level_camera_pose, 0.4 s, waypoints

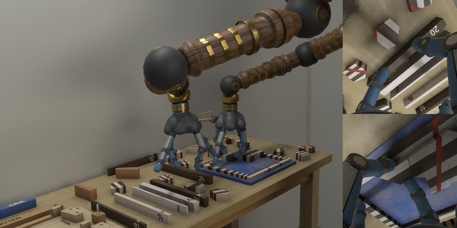R 222 546 1745, 0 100 1, 80 0 -60, 29, tips 0 -24 178, 116 0 177, 0 25 179, -121 0 175. L 36 483 1434, 8 98 -16, 74 -17 -66, 63, tips 0 41 179, 146 0 157, 0 -41 179, -144 0 160. Base. Camera 590, -1 21 98, 100 4 0
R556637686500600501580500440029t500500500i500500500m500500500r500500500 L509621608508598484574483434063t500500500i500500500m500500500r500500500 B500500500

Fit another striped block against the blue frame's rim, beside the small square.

R556637686500600501580500440030t500499500m500501500 L514630614508598484574483434063m500499500r496500496
